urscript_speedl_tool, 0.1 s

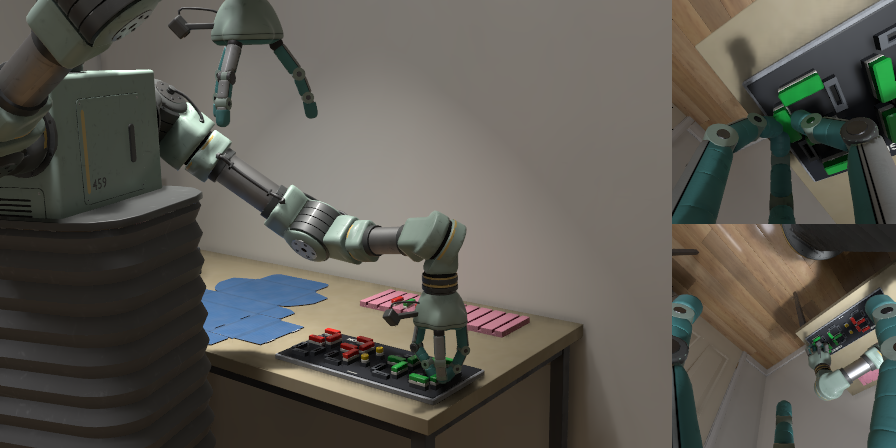R -118 83 1157, 0 100 0, 35 0 94, 142, tips 0 -82 147, 71 41 147, -71 41 147. L 160 552 1349, 0 100 0, -77 0 64, 5, tips 0 15 145, 5 -6 144, -4 -7 143. Base. Camera 590, -1 21 98, 100 3 0

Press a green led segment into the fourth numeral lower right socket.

speedl(in_tool([0.000, 0.000, 0.000, 0.00, 0.00, 0.00]), a=5) # right
rq_move(0) # right
set_thumb([0.000, 0.000, 0.000]) # right
set_index([0.000, 0.000, 0.000]) # right
set_middle([0.000, 0.000, 0.000]) # right
speedl(in_tool([0.002, 0.004, 0.047, 0.00, 0.00, 0.00]), a=5) # left
rq_move(176) # left
set_thumb([0.000, 0.000, 0.000]) # left
set_index([0.000, 0.000, 0.000]) # left
set_middle([0.000, 0.000, 0.000]) # left
set_base([0.000, 0.000, 0.00])
